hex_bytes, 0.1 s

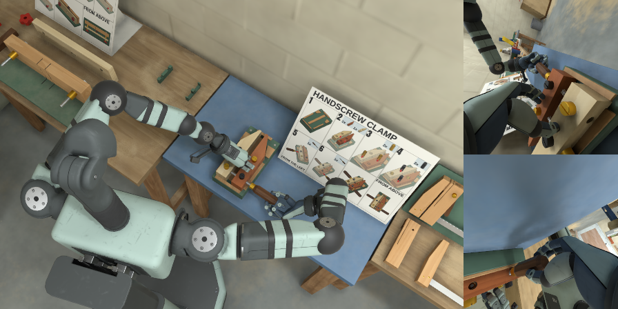R 128 1307 426, -82 1 57, -46 59 -67, 23, tips 14 21 104, 20 57 105, 5 57 105, -8 34 50. L 31 1275 541, 23 94 25, -81 4 59, 49, tips 13 -8 104, 20 -70 105, 6 -70 105, -8 -34 55. Base. Camera 2215, 0 91 41, 100 0 0

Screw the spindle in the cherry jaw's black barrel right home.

8008008008058037EAB9D8017D7801800812800800812801800800814800800800800800800680800800800800800800800800800800800800800800800
